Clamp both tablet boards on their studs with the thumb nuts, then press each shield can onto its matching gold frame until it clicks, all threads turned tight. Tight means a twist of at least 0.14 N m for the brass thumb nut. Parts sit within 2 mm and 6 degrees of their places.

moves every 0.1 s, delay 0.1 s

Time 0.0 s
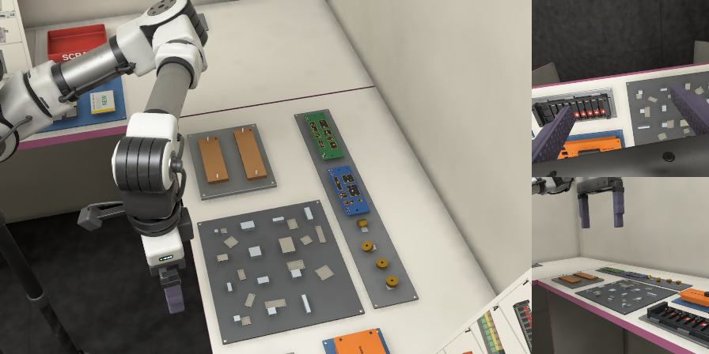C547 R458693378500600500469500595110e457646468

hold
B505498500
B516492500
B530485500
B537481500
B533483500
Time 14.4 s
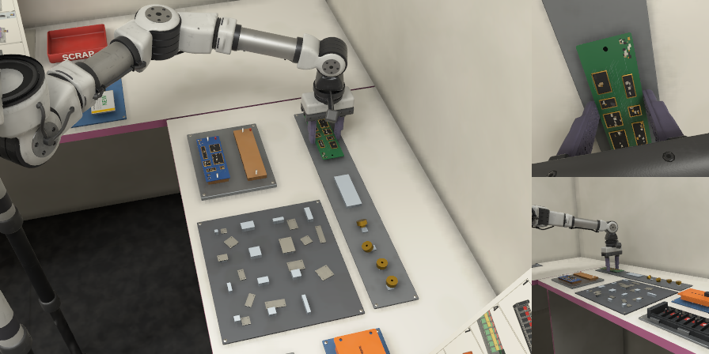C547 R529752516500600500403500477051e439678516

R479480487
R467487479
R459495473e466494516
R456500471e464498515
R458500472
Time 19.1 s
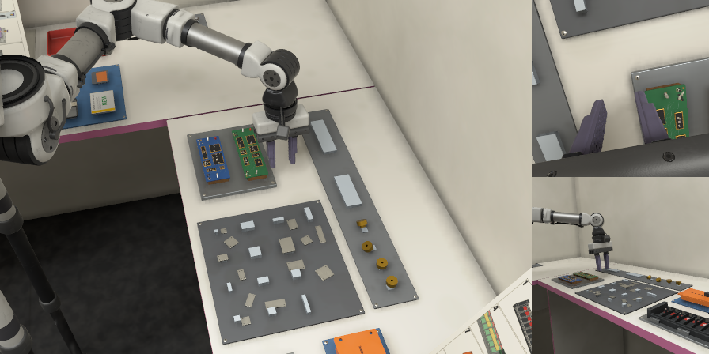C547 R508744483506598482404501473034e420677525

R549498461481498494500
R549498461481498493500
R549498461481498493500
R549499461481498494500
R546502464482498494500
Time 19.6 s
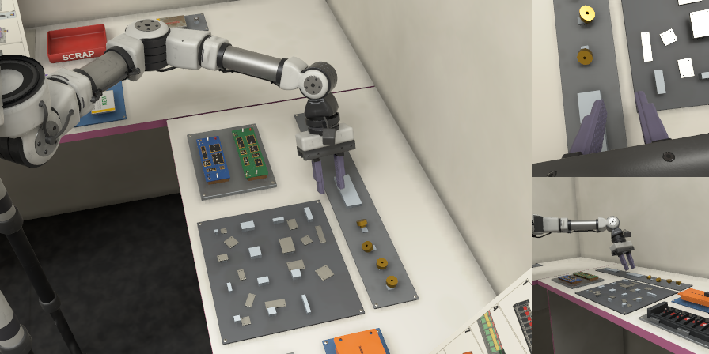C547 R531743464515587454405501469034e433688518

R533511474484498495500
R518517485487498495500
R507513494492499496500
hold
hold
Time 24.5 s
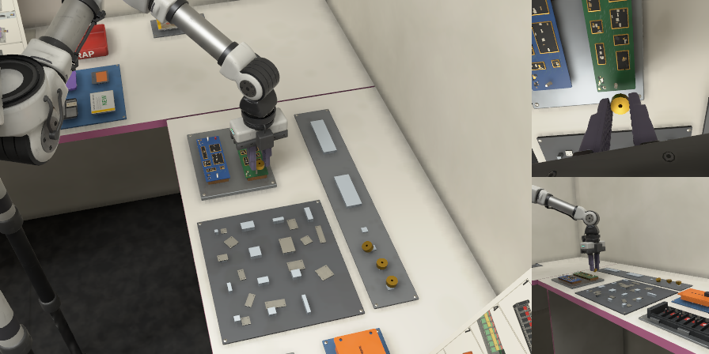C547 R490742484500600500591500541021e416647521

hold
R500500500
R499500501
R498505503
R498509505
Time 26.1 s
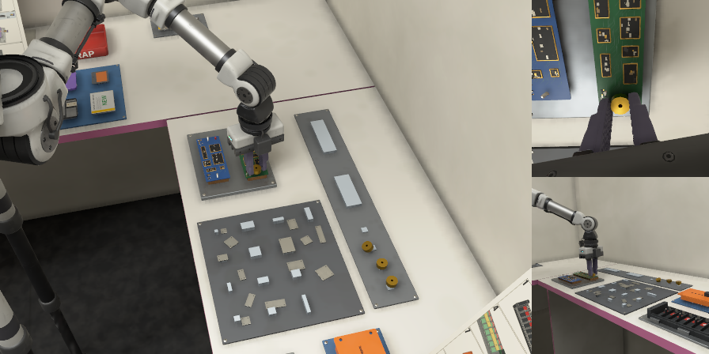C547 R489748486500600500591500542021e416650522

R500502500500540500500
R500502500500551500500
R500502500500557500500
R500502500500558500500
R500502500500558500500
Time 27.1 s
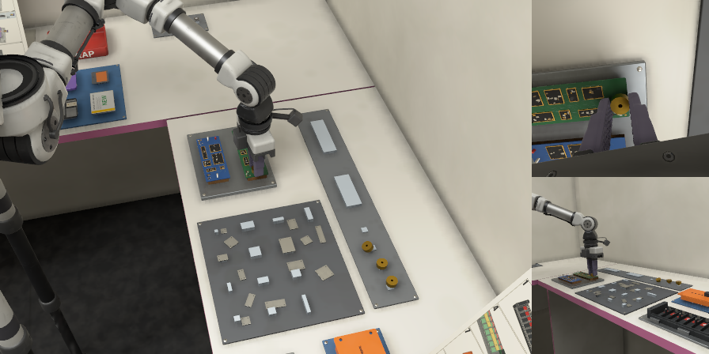C547 R489748486500600500514500401021e414655524

R500502500500558500500e497509503
R500502500500558500500
R500502500500558500500
R500502500500558500500
R500502500500559500500
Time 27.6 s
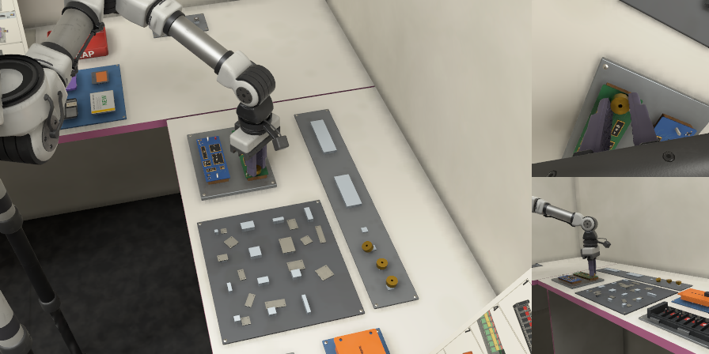C547 R489748486500600500429500429021e413658525

R500502500500559500500
R500502500500558500500
R500502500500558500500
R500502500500558500500
R500502500500558500500
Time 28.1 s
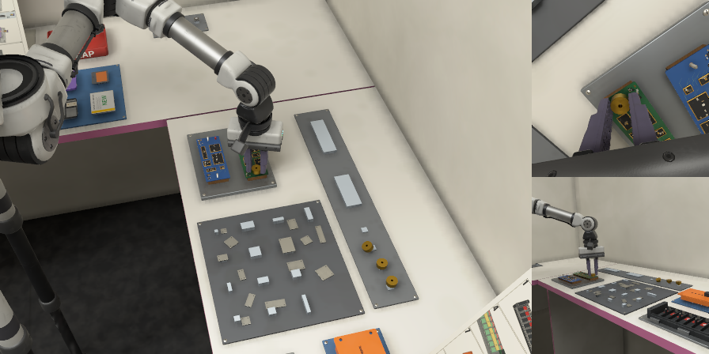C547 R489748486500600500406500535021e413660525

R500502500500558500500
R500502500500558500500
R500502500500558500500
R500501500500555500500
R500501500500535500500
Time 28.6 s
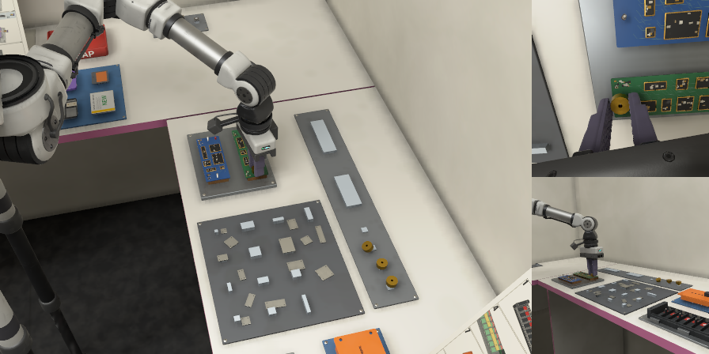C547 R489748486500600500481500598021e413661525

R500501499500514500500
hold
hold
R500501500500500500510
R500500500500498500509
R500500500500488500500
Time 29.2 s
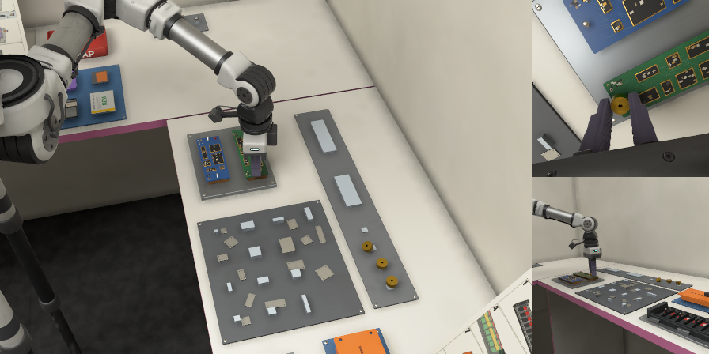C547 R489748486500600500503500600021e413661525

R500500500500475500500
R500500500500460500500
R500500499500449500500
R500500499500443500500e500500500
R500500500500442500500
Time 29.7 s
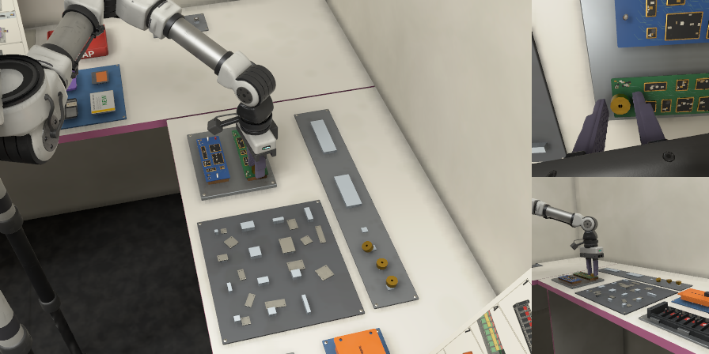C547 R489748486500600500443500582030e413660525

R500500501500442500500
R500500500500442500500
R500500500500442500500
R500500500500442500500
R500500500500442500500
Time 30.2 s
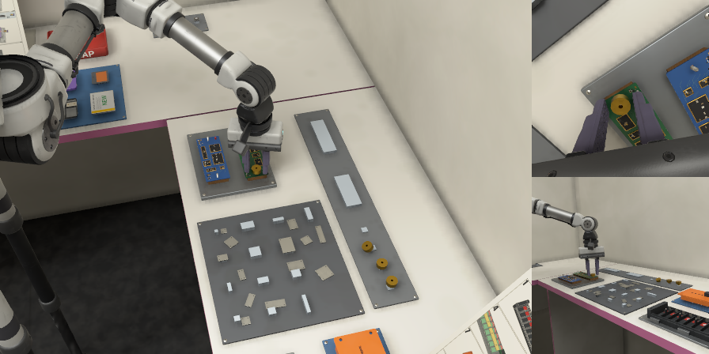C547 R489748486500600500400500491030e413659525

R500500500500442500500
R500500500500442500500
R500500500500442500500
R500500500500442500500
R500500500500442500500
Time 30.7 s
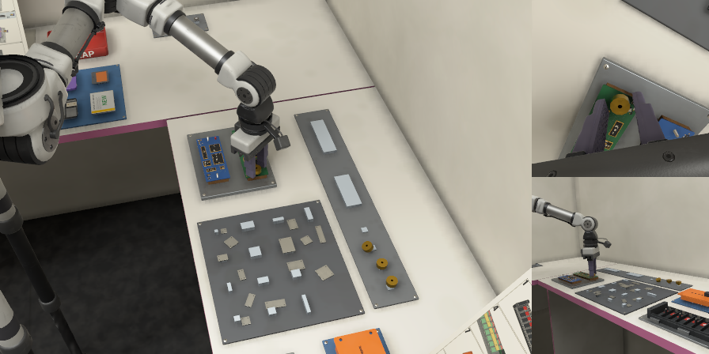C547 R489748486500600500458500409030e414656524

R500500500500442500500
R500500500500442500500
R500500500500442500500e501498499
R500500500500443500500
R500500500500443500500
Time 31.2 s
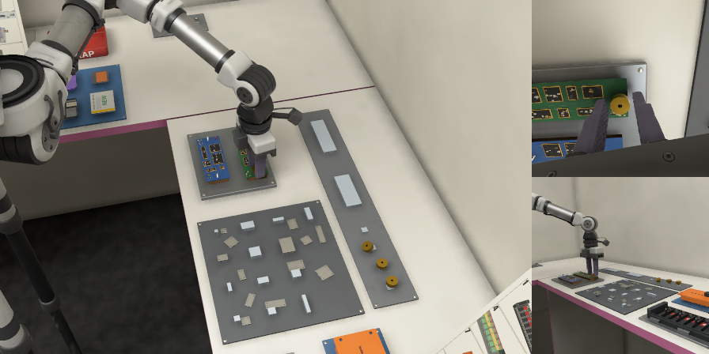C547 R489748486500600500548500412030e415654524

R500500500500442500500
R500500500500442500500
R500500500500442501500
R500500500500442501500
R500500500500446500500
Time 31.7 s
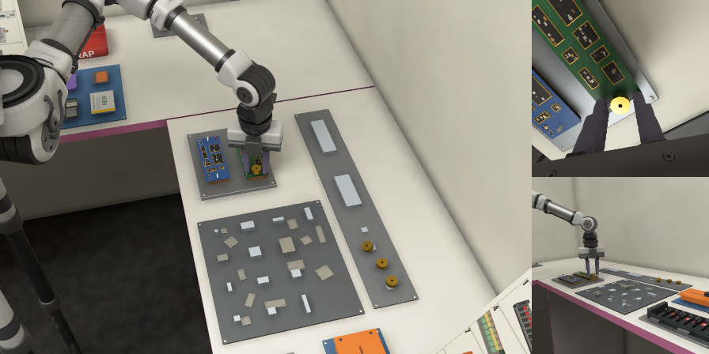C547 R489748486500600500600500497030e415651522

R500500500500465500500
hold
R500500500500498500500
hold
R500500500500500500471
hold
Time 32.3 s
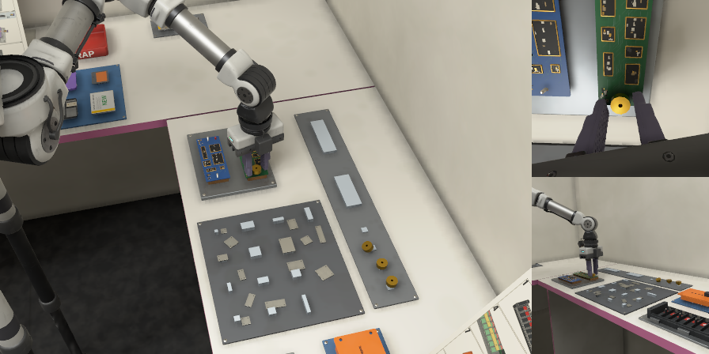C547 R489748486500600500588500547030e416649522

hold
hold
hold
hold
R500500500500502500500
R500500500500512500500
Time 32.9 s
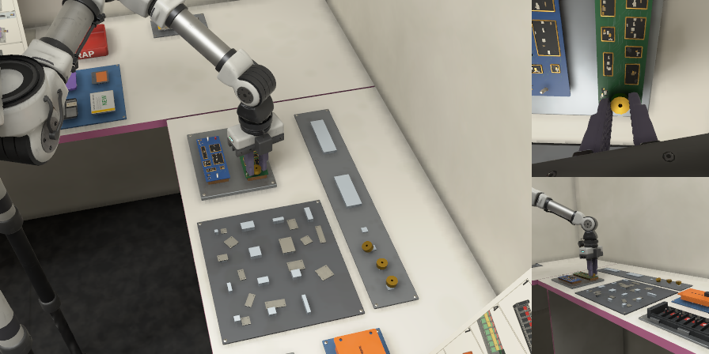C547 R489748486500600500588500547021e416649522

R500500500500524500500
R500500500500539500500
R500500500500551500500
R500500500500557500500
R500500500500558499500
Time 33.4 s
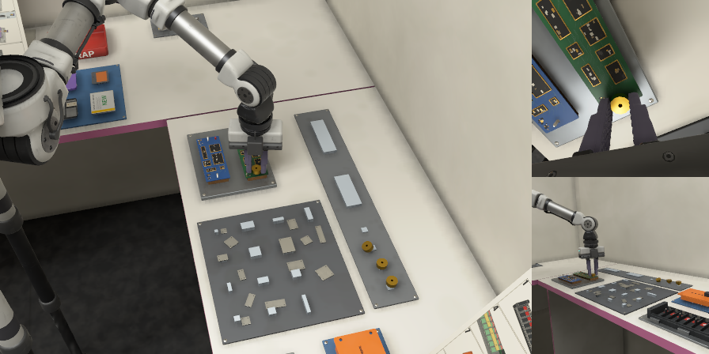C547 R489748486500600500599500486021e416651522

R500500500500558499500
R500500500500558500500
R500500500500558500500
R501500500500558500500
R501500500500558500500
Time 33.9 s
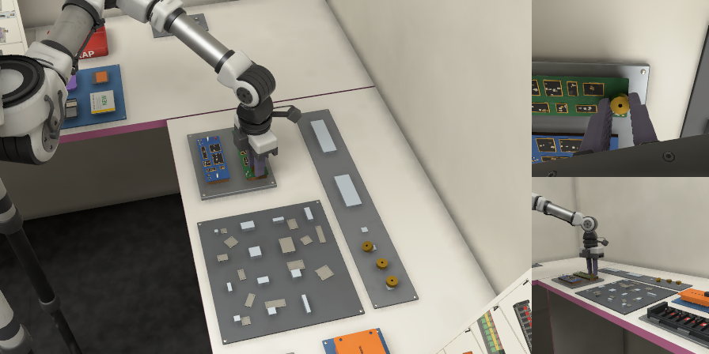C547 R489748486500600500538500407021e415654523

R501500500500558500500
R501500500499558500500
R501500500499558500500
R501500500499558500500
R501500500500558499500
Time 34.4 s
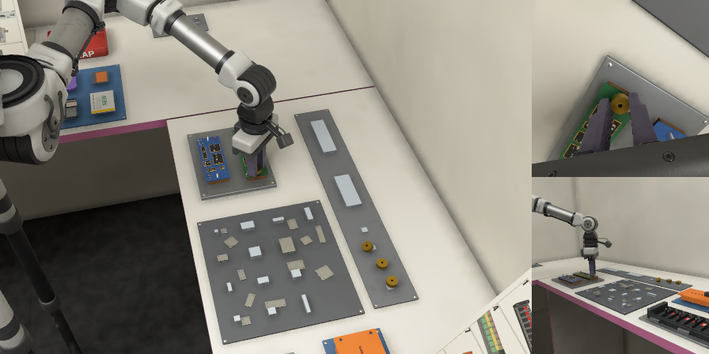C547 R489748486500600500431500428021e414657524

R500500499500558499500
R500500499499558500500
R500500499499558500500
R500500499500558500500
R500500499500558500500
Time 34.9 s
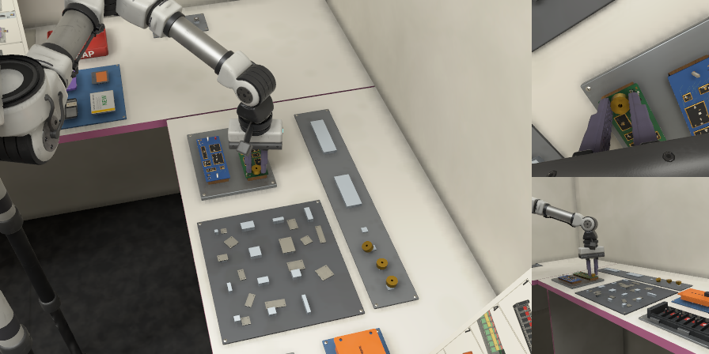C547 R489748486500600500403500523021e413659525

R500500499500558500500
R500500499500558500500
R500500499500558500500
R500500499499558500500
R500500499499555500500
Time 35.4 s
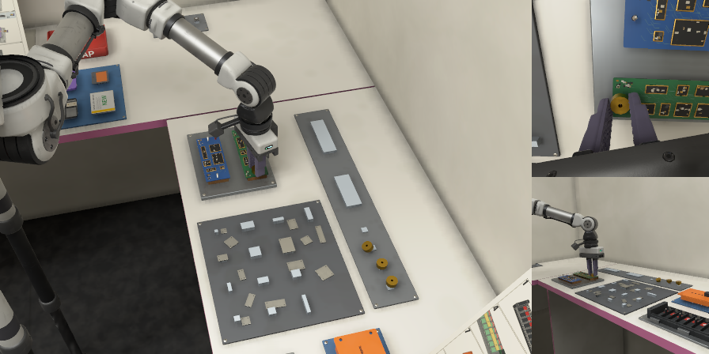C547 R489748486500600500471500596021e413661525

R500500499500535500500
R500499499500514500500
hold
hold
R500500500500499500510
R500500500500499500508
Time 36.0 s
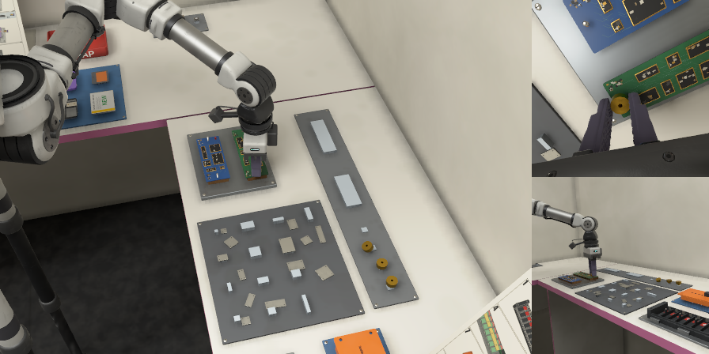C547 R489748486500600500503500600021e413661525

hold
hold
hold
hold
R500500500500498500500
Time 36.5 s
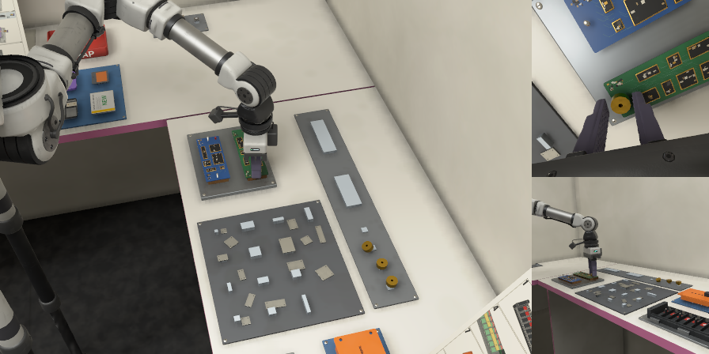C547 R489748486500600500502500600029e413661525

R500500500500488500500
R500500500500475500500
R500500500500460500500e499503501
R500500500500449500500
R500500500500443500500
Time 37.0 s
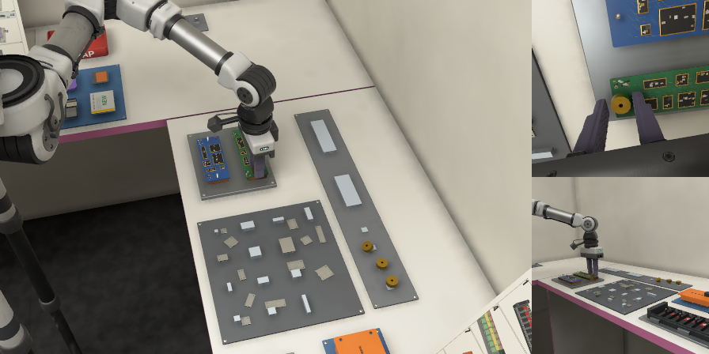C547 R489748486500600500451500587029e413662526

R500500500500442500500
R500500500500442500500
R500500500500442500500
R500500500500442500500
R500500500500442500500
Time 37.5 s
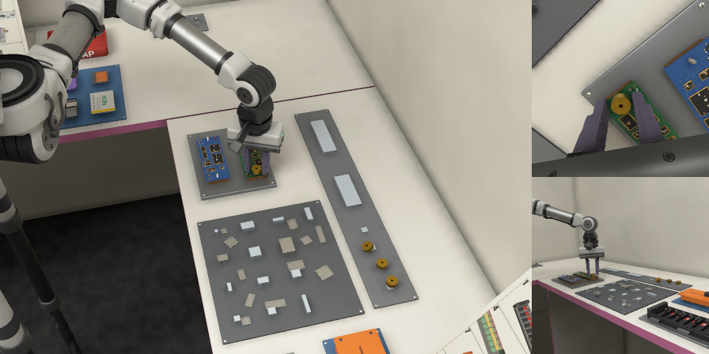C547 R489748486500600500401500511029e413660525

R500500500500442500500
R500500500500442500500
R500500500500442500500
R500500500500442500500
R500500500500442500500
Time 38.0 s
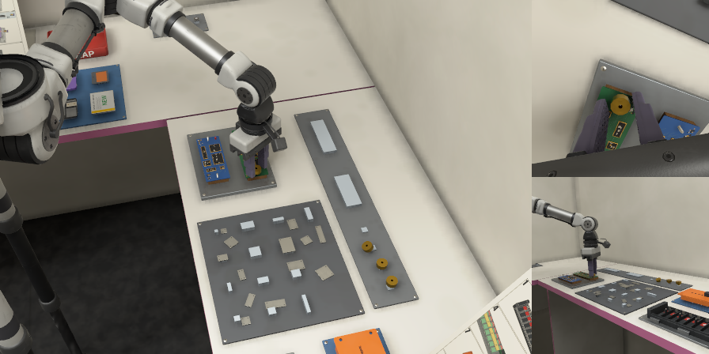C547 R489748486500600500441500420029e414658525

R500500500500442500500
R500500500500442500500
R499500500500443500500
R499500500500443500500
R500500500500442500500
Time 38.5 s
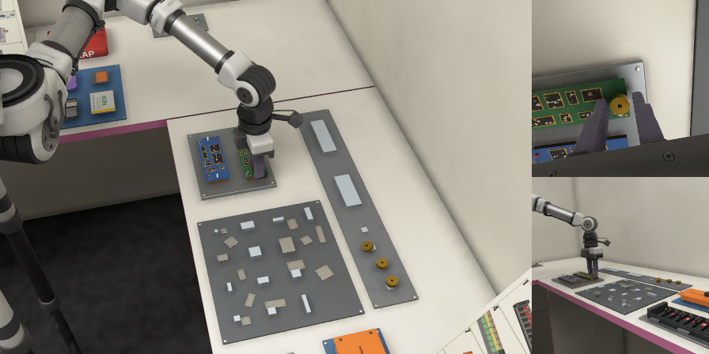C547 R489748486500600500539500408029e414656524

R501500500500442500500
R500500500500442500500
R500500500500442500500
R500500500500442501500
R500500500500442501500
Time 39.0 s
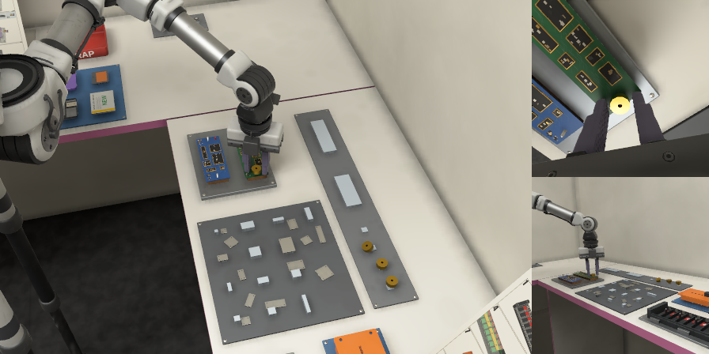C547 R489748486500600500599500488029e415653523

R500500500500446500500
R500500500500465500500
R500500500500486500500
hold
hold
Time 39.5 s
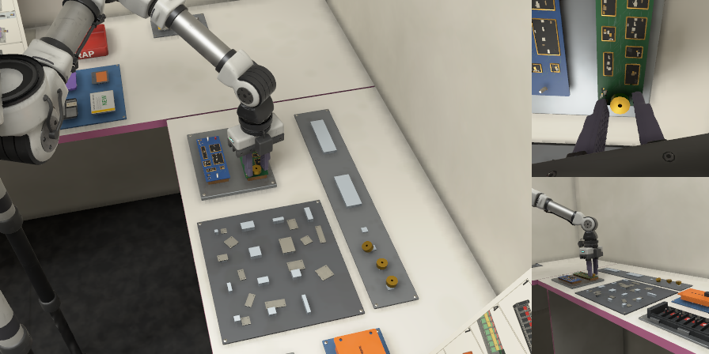C547 R489749486500600500587500549029e416650522

R500499500500501500471
hold
hold
hold
hold
hold
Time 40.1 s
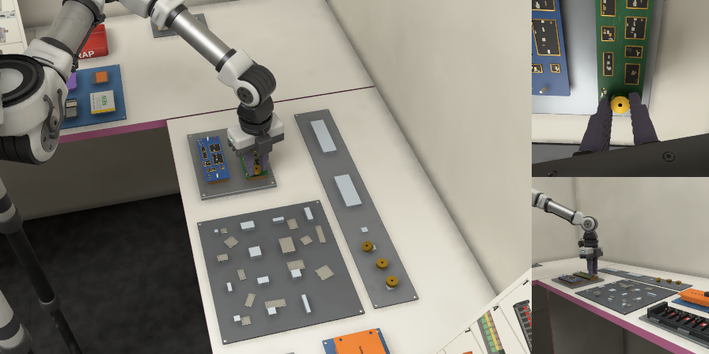C547 R489748485500600500588500548021e416650522

R500500501500502500500
R500500501500513500500
R500500500500526500500
R500500500500541500500
R500500500500552500500
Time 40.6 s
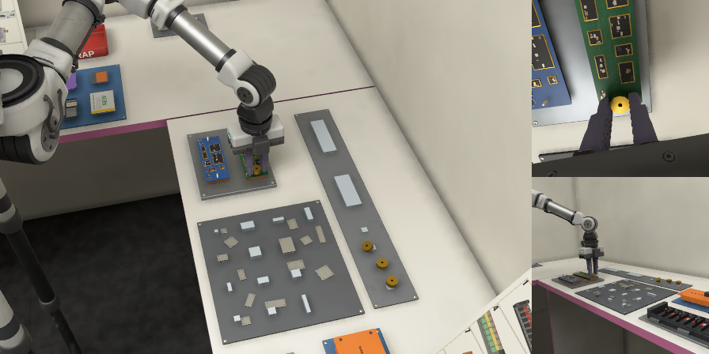C547 R489748485500600500599500515021e416651522

R500500501500557500500
R500500501500558500500
R500500501500558500500
R501500500500558499500
R501500500500558499500
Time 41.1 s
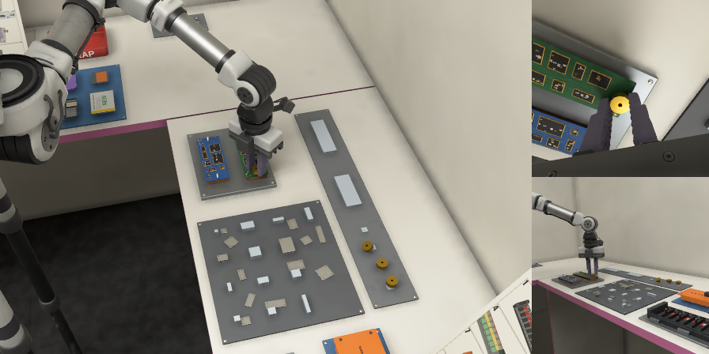C547 R489748486500600500571500430021e415653523

R501500500500558500500
R501500500500558500500
R501500500499558500500
R501500500499558499500
R501500500499558499500
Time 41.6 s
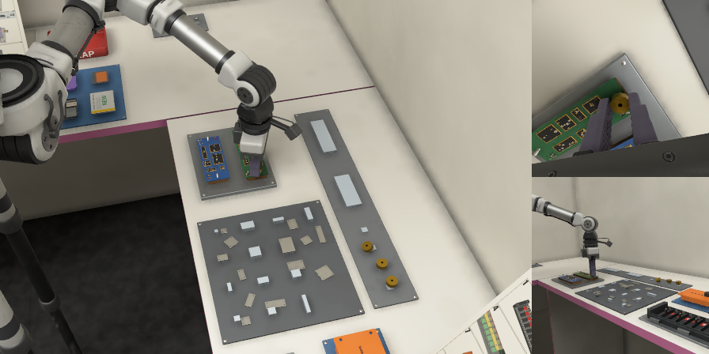C547 R489748486499600500475500403021e414656524

R501500499500558500500
R501500499500558500500
R501500499499558500500
R501500499499558500500
R500500499499558500500
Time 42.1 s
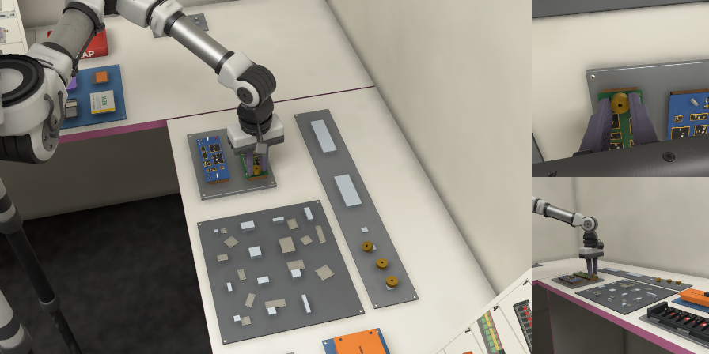C547 R489748486500600500404500473021e414658525

R500500499499558500500
R500500499500558500500
R500500499500558499500
R500500499499558500500
R500500499499558500500
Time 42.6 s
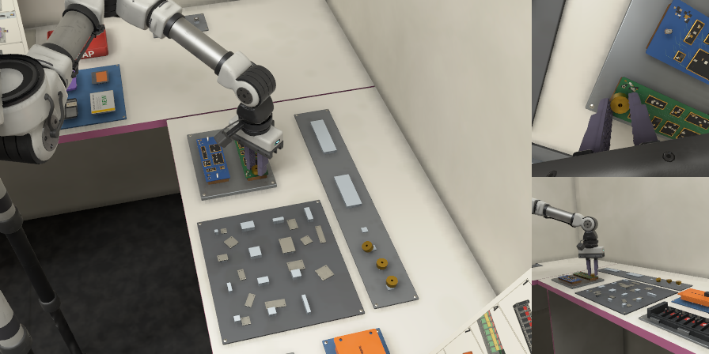C547 R489748486500600500428500570021e413660525

R500500499500558500500
R500500499500554500500
R500500499500535500500
R500500500500514500500
hold
